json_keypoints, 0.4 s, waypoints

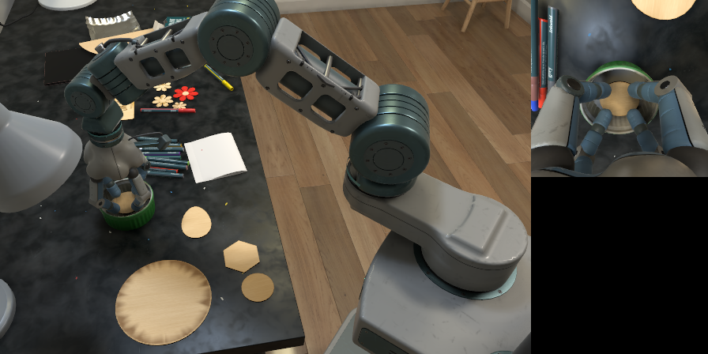R 671 172 46, 0 0 -100, 0 100 0, 39, tips 0 -29 157, 29 0 158, 0 29 158, -29 0 158. Camera 76 542 760, 39 -58 -71, -82 -57 1
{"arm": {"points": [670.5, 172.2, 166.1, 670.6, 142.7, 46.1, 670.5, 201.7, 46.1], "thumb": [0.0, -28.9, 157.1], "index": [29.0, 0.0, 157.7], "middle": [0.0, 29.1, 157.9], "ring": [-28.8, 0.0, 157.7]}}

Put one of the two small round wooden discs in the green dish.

{"arm": {"points": [670.6, 172.3, 169.1, 670.6, 140.1, 49.1, 670.6, 204.5, 49.1], "thumb": [0.0, -31.7, 157.4], "index": [31.9, 0.0, 157.0], "middle": [0.0, 32.0, 157.2], "ring": [-31.6, 0.0, 157.1]}}
